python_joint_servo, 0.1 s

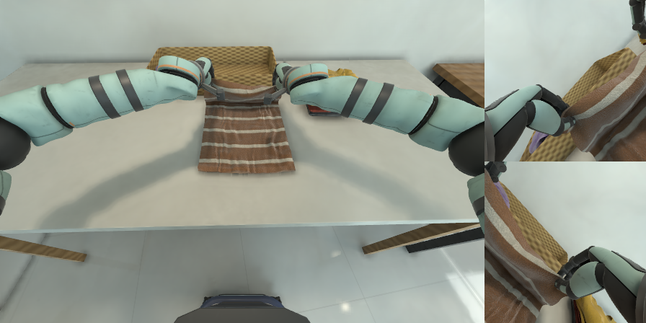R joints 98 51 -72 86 42 -61 92, 768 -108 89, 49 6 -87, 86 9 50, 1, tips 14 35 102, 18 49 105, 4 48 104. L joints 101 51 -74 88 45 -65 95, 762 97 107, 50 -5 -86, -86 8 -50, 0, tips 15 -37 103, 18 -48 105, 4 -45 103. Torso joints 98. Base. Head 0 34. Camera 258 0 399, 58 0 -81, 0 -100 0
right.servo_j([1.705, 0.892, -1.265, 1.502, 0.739, -1.070, 1.609])
right.gripper.move(0.001)
right.move_thumb(0.014, 0.035, 0.102)
right.move_index(0.018, 0.049, 0.105)
right.move_middle(0.004, 0.048, 0.104)
left.servo_j([1.760, 0.891, -1.293, 1.531, 0.778, -1.126, 1.651])
left.gripper.move(0.000)
left.move_thumb(0.015, -0.037, 0.103)
left.move_index(0.018, -0.048, 0.105)
left.move_middle(0.004, -0.045, 0.103)
torso.move(0.098)
base.move(0.000, 0.000, 0.000)
head.move(-0.001, 0.600)

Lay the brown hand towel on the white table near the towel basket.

right.servo_j([1.697, 0.920, -1.290, 1.579, 0.754, -1.116, 1.661])
right.gripper.move(0.000)
right.move_thumb(0.015, 0.045, 0.098)
right.move_index(0.017, 0.039, 0.101)
right.move_middle(0.004, 0.046, 0.103)
left.servo_j([1.731, 0.916, -1.291, 1.618, 0.793, -1.187, 1.698])
left.move_thumb(0.015, -0.050, 0.096)
left.move_index(0.017, -0.035, 0.100)
left.move_middle(0.004, -0.042, 0.102)
head.move(-0.001, 0.601)
